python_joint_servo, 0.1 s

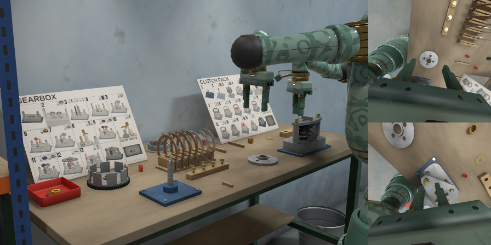R joints 69 11 -74 106 117 -134 -104, 373 7 164, -1 1 -100, 88 -47 -1, 28. L joints 86 64 -81 128 124 -114 9, 377 267 217, 1 0 -100, 100 -2 1, 67. Torso joints 357. Base. Camera -477 1364 466, 72 -65 -22, -67 -74 0
right.servo_j([1.208, 0.194, -1.295, 1.856, 2.040, -2.336, -1.818])
right.gripper.move(0.028)
left.servo_j([1.498, 1.119, -1.406, 2.226, 2.156, -1.981, 0.163])
left.gripper.move(0.067)
torso.move(0.357)
base.move(0.000, 0.000, 0.000)

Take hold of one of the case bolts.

right.servo_j([1.145, 0.156, -1.236, 1.841, 2.056, -2.447, -2.219])
